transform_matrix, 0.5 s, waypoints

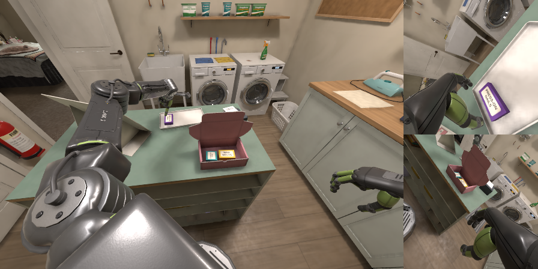R 466 -195 1017, -1 -1 -100, 38 93 -2, 49, tips 15 15 125, 24 79 125, 6 79 125, -10 40 66, -22 39 59. L 522 661 940, -25 23 -94, -68 -73 -1, 77, tips 15 0 124, 24 -93 126, 6 -93 125, -10 -40 66, -21 -39 60. Base. Head 37 44. Camera 89 51 1417, 57 43 -70, 60 -80 0
right matrix: -0.926 0.377 -0.008 0.466 0.378 0.926 -0.014 -0.195 0.002 -0.016 -1.000 1.017; gripper: 0.049; thumb: 0.015 0.015 0.125; index: 0.024 0.079 0.125; middle: 0.006 0.079 0.125; ring: -0.010 0.040 0.066; little: -0.022 0.039 0.059
left matrix: 0.691 -0.680 -0.246 0.522 -0.638 -0.734 0.234 0.661 -0.340 -0.005 -0.941 0.940; gripper: 0.077; thumb: 0.015 0.000 0.124; index: 0.024 -0.093 0.126; middle: 0.006 -0.093 0.125; ring: -0.010 -0.040 0.066; little: -0.021 -0.039 0.060
base: 0.000 0.000 0.000
head: 0.649 0.768

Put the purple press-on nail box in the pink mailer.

right matrix: -0.926 0.377 -0.008 0.466 0.377 0.926 -0.014 -0.195 0.002 -0.016 -1.000 1.017; gripper: 0.050; index: 0.024 0.078 0.125; little: -0.021 0.039 0.059
left matrix: 0.685 -0.686 -0.245 0.522 -0.644 -0.728 0.236 0.656 -0.340 -0.004 -0.940 0.871; gripper: 0.096; thumb: 0.015 0.013 0.123; index: 0.024 -0.106 0.125; middle: 0.006 -0.106 0.125; ring: -0.010 -0.040 0.065
